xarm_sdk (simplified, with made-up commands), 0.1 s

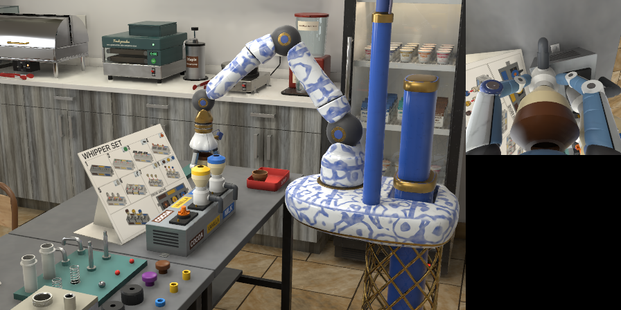R 510 78 125, 1 1 -100, -73 68 0, 43, tips 0 -30 145, 27 15 146, -24 14 145. Base. Camera -353 2005 818, 35 -89 -28, -93 -37 0
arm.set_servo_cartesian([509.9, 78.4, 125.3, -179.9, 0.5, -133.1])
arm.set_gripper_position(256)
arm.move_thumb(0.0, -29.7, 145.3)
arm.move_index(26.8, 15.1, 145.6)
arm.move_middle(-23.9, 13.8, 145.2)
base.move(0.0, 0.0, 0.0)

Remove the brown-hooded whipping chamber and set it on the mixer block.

arm.set_servo_cartesian([509.8, 78.5, 125.1, -179.9, 0.6, -133.1])
arm.set_gripper_position(173)
arm.move_thumb(1.0, -23.7, 145.3)
arm.move_index(11.8, 5.1, 141.6)
arm.move_middle(-12.9, 8.8, 143.2)
base.move(0.0, 0.1, 0.0)
